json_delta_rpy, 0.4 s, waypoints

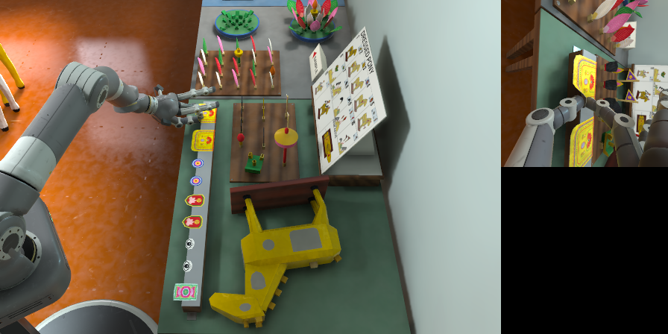R 703 456 57, 79 -11 -60, 55 -32 77, 0, tips 0 -13 176, 30 125 157, 0 9 178, -30 121 161. Base. Camera 279 -698 1266, 31 55 -78, 87 -50 -1

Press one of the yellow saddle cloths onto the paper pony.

{"arm": {"position": {"x": 0.8, "y": 8.4, "z": 3.4}, "rotation": {"roll": -16.0, "pitch": -3.9, "yaw": 2.3}, "thumb": {"thumb_x": 0.0, "thumb_y": 15.6, "thumb_z": -7.2}, "index": {"index_x": 0.0, "index_y": -13.2, "index_z": 10.5}, "middle": {"middle_x": 0.0, "middle_y": -21.0, "middle_z": -11.0}, "ring": {"ring_x": 0.0, "ring_y": -10.2, "ring_z": 8.2}}}
